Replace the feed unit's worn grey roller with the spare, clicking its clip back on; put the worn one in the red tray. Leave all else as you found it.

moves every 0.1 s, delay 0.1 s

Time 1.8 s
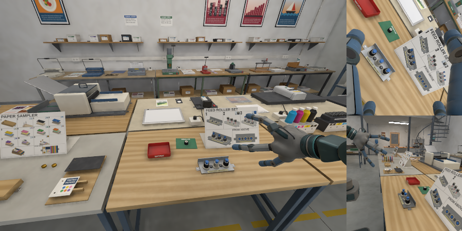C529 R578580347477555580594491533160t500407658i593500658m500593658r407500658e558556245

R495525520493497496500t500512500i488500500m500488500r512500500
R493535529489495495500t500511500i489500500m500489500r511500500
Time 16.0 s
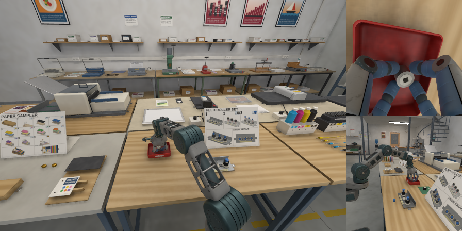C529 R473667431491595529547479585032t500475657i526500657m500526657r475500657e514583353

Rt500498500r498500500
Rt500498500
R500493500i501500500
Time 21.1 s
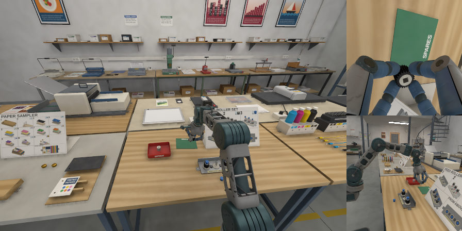C529 R536646432494594533558476578027t500477657i523500656m500523657r477500657e550569340

R535499455498508500500
R535499455498507500500
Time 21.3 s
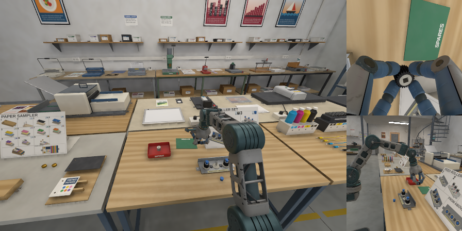C529 R544645422496594533562477575027t500477657i523500656m500523657r477500657e555565332

R534499455498507500500
R534501455497507500500
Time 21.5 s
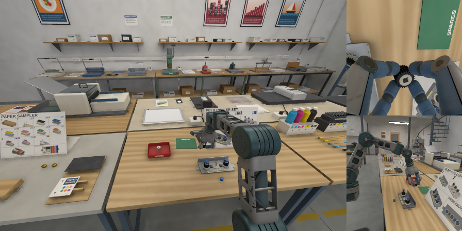C529 R551645413498595533566477571027t500477657i523500656m500523657r477500657e559561323

R534505456498506500500
R527512464498505500500
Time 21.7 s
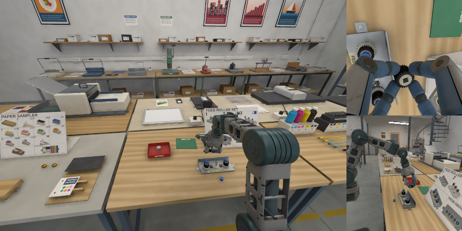C529 R558645403499595532570478568027t500477657i523500656m500523657r477500657e563559315

R517520478
R507520491499502499500
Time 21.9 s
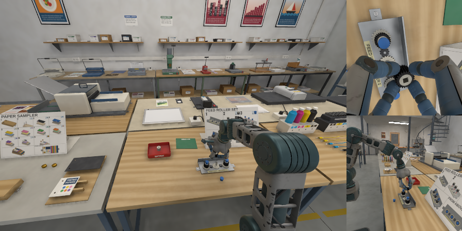C529 R565647395500595531573479565027t500477657i523500656m500523657r477500657e565557309

R502512497499501499500
hold
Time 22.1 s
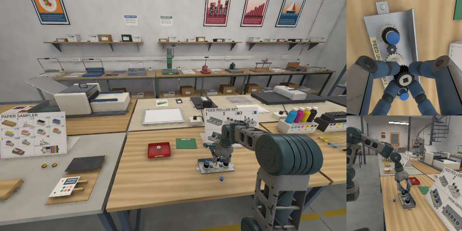C529 R567652392501595530573479564027t500477657i523500656m500523657r477500657e566557308

hold
hold
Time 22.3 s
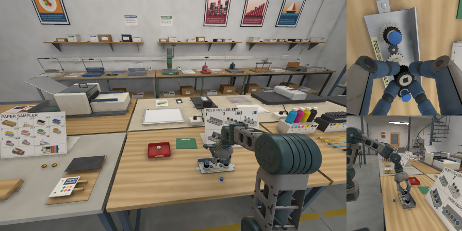C529 R567653392502595530574479564027t500477657i523500656m500523657r477500657e566557309

R500502500
R500504500
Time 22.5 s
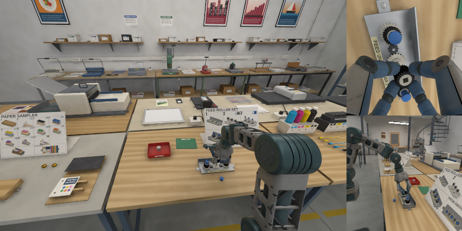C529 R567653392502595530574479564027t500477657i523500656m500523657r477500657e566557309

R500505500
R499506500
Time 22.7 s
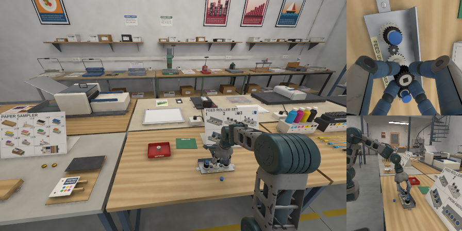C529 R567654392502595530574479564027t500477657i523500656m500523657r477500657e566558309

R499506500
R500506500
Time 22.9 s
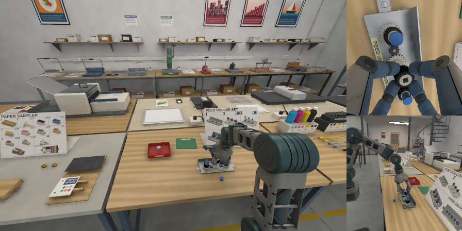C529 R567655392502596530574479564027t500477657i523500656m500523657r477500657e566558310

R500506500
R500506500
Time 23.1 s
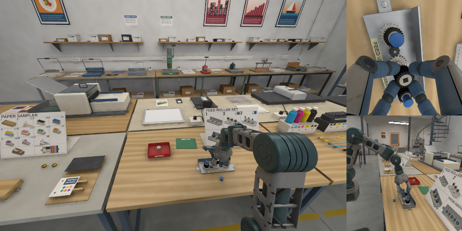C529 R567657392502596530574479564027t500477657i523500656m500523657r477500657e566558310

R500507500
R500509500
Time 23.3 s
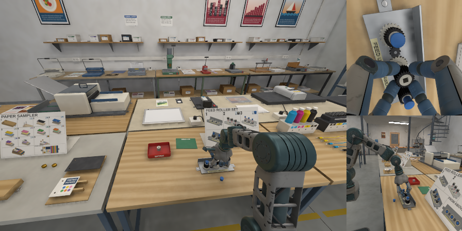C529 R567658392502595530574479564027t500477657i523500656m500523657r477500657e566558311

R500510500
R500510500
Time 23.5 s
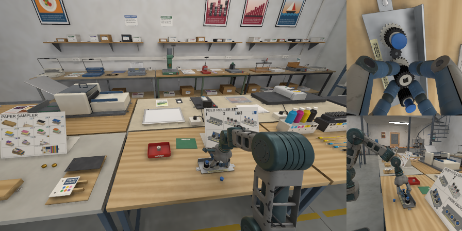C529 R567660392502596530574479564027t500477657i523500656m500523657r477500657e566559312

R500508500i487499494r515499493
R500506500
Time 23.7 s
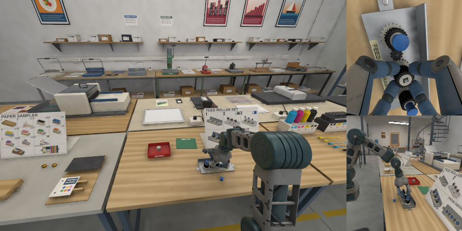C529 R567662392502596530574479564027t500477657i523500656m500523657r477500657e566559313

hold
hold
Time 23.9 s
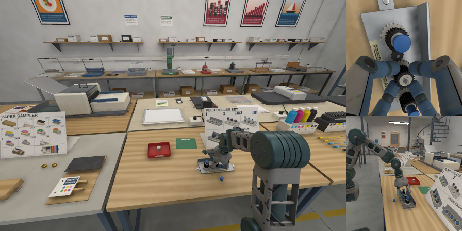C529 R567663392502595530574479564027t500477657i523500656m500523657r477500657e566559314

Rt500506497i491499496m500491496r511499495
Rt500502500i497500499m500497499r504500499
Rt500499500i501500500m500501500r499500500
Rt500497500i503500500m500503500r497500500
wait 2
R500499500r499500500
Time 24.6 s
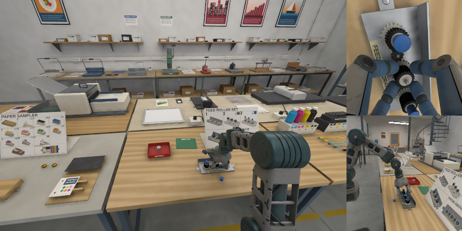C529 R567663392502595530574479564033t500474657i526500657m500526657r474500657e566559314

R500489500t500499500r499500500
R500479498i501500500m500501500r498500500
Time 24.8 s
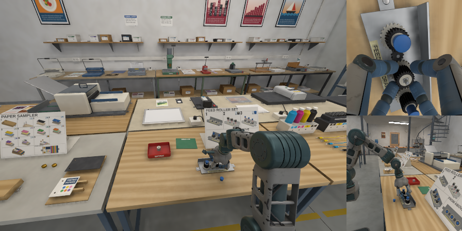C529 R567663392502595530574479564034t500474657i526500657m500527657r474500657e566559314

R501474491497500500500t500499501i501500501m500501501
R503475481493499500500t500499501i501500501m500501501
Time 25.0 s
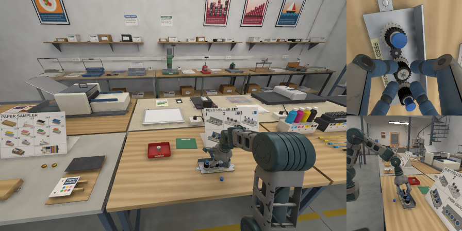C529 R567659392502595530574479564035t500473657i527500657m500527657r473500657e566558311

R504484469489498501500i501500501e505497483
R506496461486498501500e506499487
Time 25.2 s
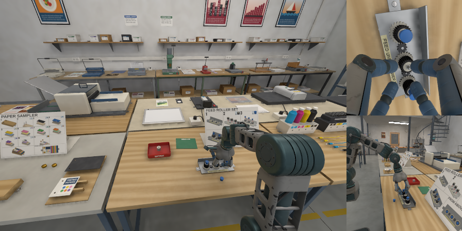C529 R567652387501597524573483566036t500472658i528500657m500528657r472500657e566557307

R506514464485498500500e504502499
R504527472486498500500
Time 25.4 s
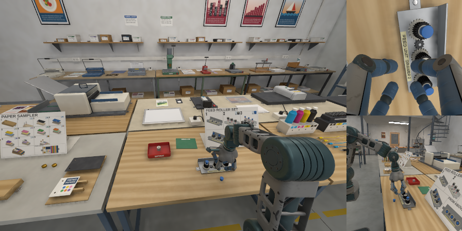C529 R568652380500599517572488568037t500472658i528500658m500528658r472500657e567557304

R502530484489499500500
R501525492493500500500
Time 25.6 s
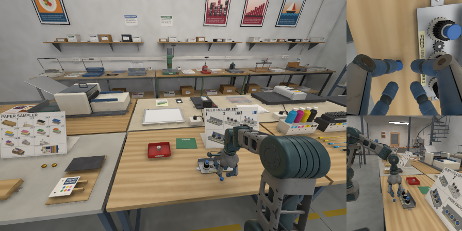C529 R569659372500600505571497570037t500472658i528500658m500528658r472500657e568557306

R500515498
hold
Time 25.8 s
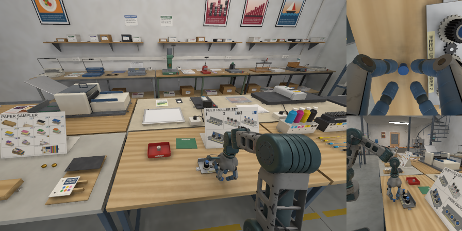C529 R569664371500600500571500570037t500472658i528500658m500528658r472500657e568559310

hold
hold
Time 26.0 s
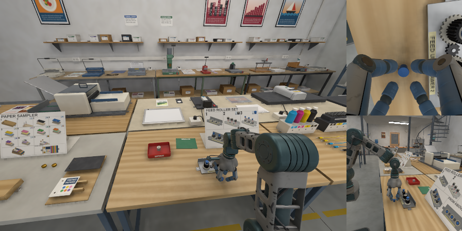C529 R569664371500600500571500570037t500472658i528500658m500528658r472500657e568559311

R499505499
R499510499
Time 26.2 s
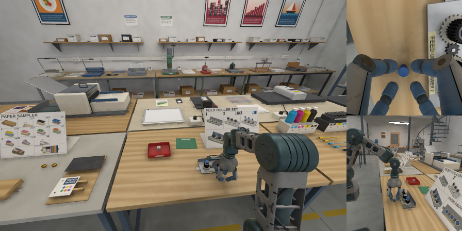C529 R569664371500600500571499570037t500472658i528500658m500528658r472500657e568559311

R500512499
R500510500500499501500
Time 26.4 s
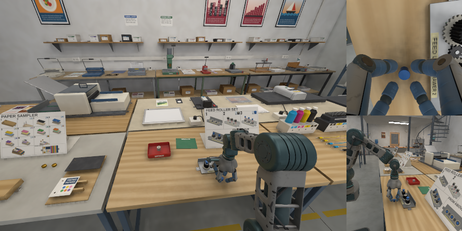C529 R569667371500600500571500570037t500472658i528500658m500528658r472500657e567559312

R500506500
R500502500500500500500
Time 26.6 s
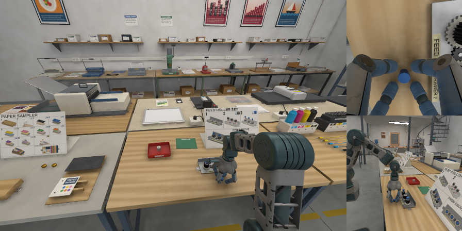C529 R569669371500600500571500571037t500472658i528500658m500528658r472500657e568560313

hold
hold
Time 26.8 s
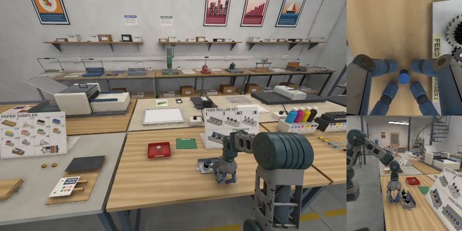C529 R569669371500600500571500571037t500472658i528500658m500528658r472500657e568560314

Rt500506500i495500500m500495500r504500500
hold
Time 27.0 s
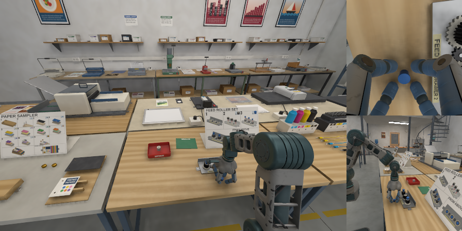C529 R569669371500600500571500571036t500472658i528500658m500528658r472500657e568560314

Rt500506500i495500500m500495500r504500501
Rt500506500i495500500m500495500r504500501
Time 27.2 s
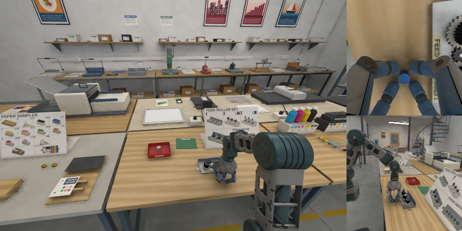C529 R569669371500600500571500571029t500476658i525500658m500525658r474500657e568560313

Rt500506500i495500500m500495500r505500500
Rt500506500i495500500m500495500r506500500
